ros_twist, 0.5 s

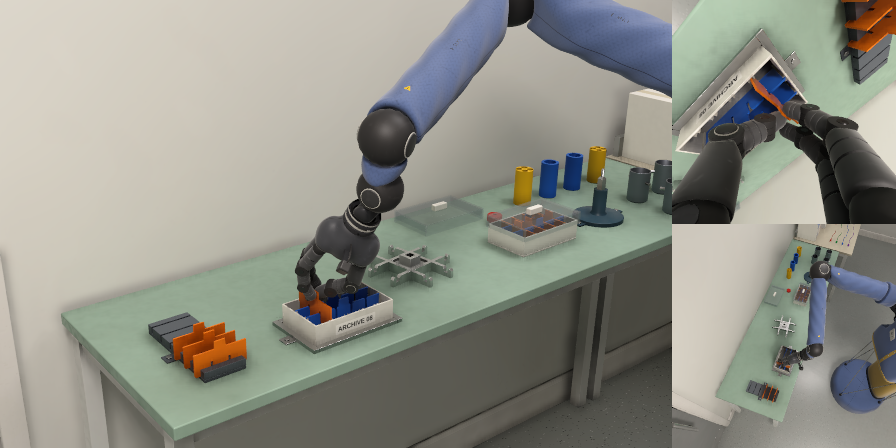R 807 8 88, 53 -11 -84, 79 43 44, 0, tips 0 -9 176, 15 7 178, -15 5 177. Base. Camera 28 1232 794, 48 -79 -37, -86 -52 -1

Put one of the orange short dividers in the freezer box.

twist: {linear: {x: -0.001, y: -0.001, z: -0.046}, angular: {x: 0.00, y: 0.00, z: 0.00}}
gripper: {position: 0.000}
thumb: {thumb_x: 0.000, thumb_y: 0.000, thumb_z: 0.000}
index: {index_x: 0.000, index_y: 0.000, index_z: 0.000}
middle: {middle_x: 0.000, middle_y: 0.000, middle_z: 0.000}
cmd_vel: {linear: {x: 0.000, y: 0.000}, angular: {z: 0.000}}
